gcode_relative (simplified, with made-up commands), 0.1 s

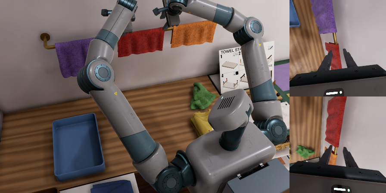R 730 -91 1379, 62 -11 -78, 77 -13 63, 46. L 768 119 1379, 62 -11 -78, 77 -14 63, 46. Base. Camera -296 489 2099, 62 -29 -73, -42 -91 0

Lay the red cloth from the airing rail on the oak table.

T1 G91 G1 X5.6 Y-1.1 Z-8.3
T2 G91 G1 X5.8 Y-1.4 Z-9.3
